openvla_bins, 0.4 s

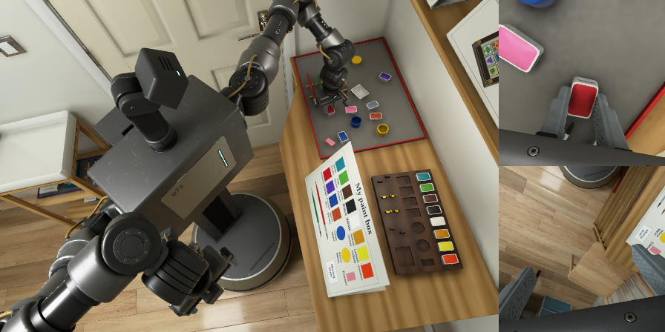R -74 239 670, 16 41 90, 66 -72 21, 110. L 322 -231 1331, 15 41 90, -92 39 -2, 27. Base. Camera 1178, -16 -41 -90

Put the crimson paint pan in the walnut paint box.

128 128 128 128 128 128 255 154 137 81 123 114 98 50 128 128 128
